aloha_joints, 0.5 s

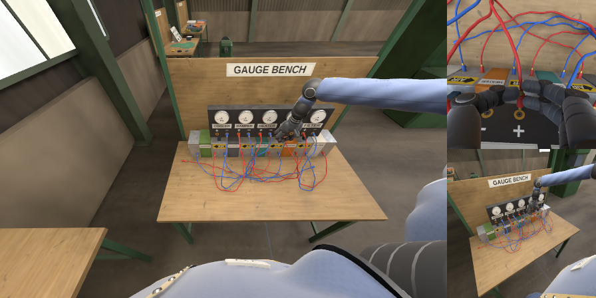R joints 99 63 -113 104 -67 -8 47, 755 -486 231, 18 -2 -98, 13 99 0, 3, tips 0 -14 160, 15 9 160, -15 13 161. Torso joints 918. Base. Camera 136 -21 883, 67 -9 -74, -14 -99 -1
[1.723, 1.096, -1.967, 1.815, -1.176, -0.133, 0.824, 0.02, 0.000, -0.014, 0.160, 0.015, 0.009, 0.160, -0.015, 0.013, 0.161, 0.918, 0.000, 0.000, 0.000]

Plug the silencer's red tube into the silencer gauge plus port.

[1.719, 1.078, -1.960, 1.780, -1.177, -0.121, 0.809, 0.00, 0.000, -0.008, 0.155, 0.015, 0.006, 0.158, -0.015, 0.006, 0.158, 0.918, 0.000, 0.000, 0.000]
